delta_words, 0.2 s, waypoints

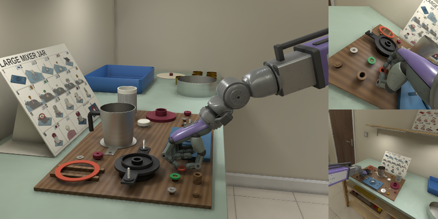R 53 390 748, -3 98 -17, -99 0 16, 2, tips 17 31 104, 18 63 104, 6 34 80, -8 30 73, -18 31 65. Base. Camera 406, 1 30 95, 100 -2 0

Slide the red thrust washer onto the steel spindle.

R right 3 up 36 away 17 close 2t500501499i500498499m500500500r500500499l501500500 B500500500
